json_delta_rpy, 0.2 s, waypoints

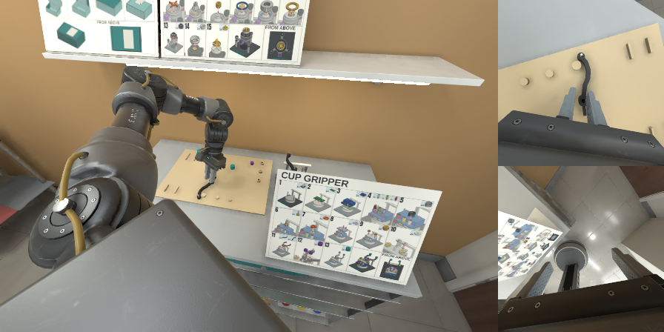R 528 -288 376, 0 0 -100, 0 -100 0, 110. L 375 540 57, -33 -1 -94, -4 100 0, 21. Base. Head 44 44. Camera 109 57 638, 52 49 -70, 69 -73 0

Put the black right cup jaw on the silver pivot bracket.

{"right": {"position": {"x": 0.4, "y": -0.3, "z": -0.2}}, "left": {"position": {"x": -8.2, "y": 7.7, "z": -2.2}, "rotation": {"roll": 0.0, "pitch": 0.0, "yaw": 4.5}}}
